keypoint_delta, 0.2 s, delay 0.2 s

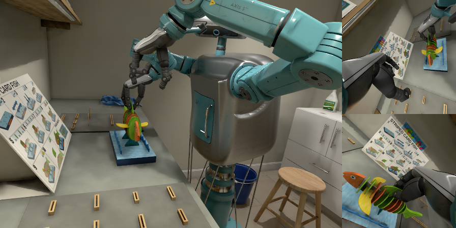R -135 218 819, -11 99 -1, -96 -10 -25, 1, tips 15 37 124, 24 53 126, 7 55 126. L -52 83 560, 0 100 0, 92 0 -38, 44, tips 15 -6 121, 15 -87 122, 6 -44 74. Base. Camera 399, 3 28 96, 100 -9 0

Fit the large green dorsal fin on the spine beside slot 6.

R500500500510501503490499497t500495500i499509500m500505499 L500500500504499498496499502t500500500i500500500m500500499
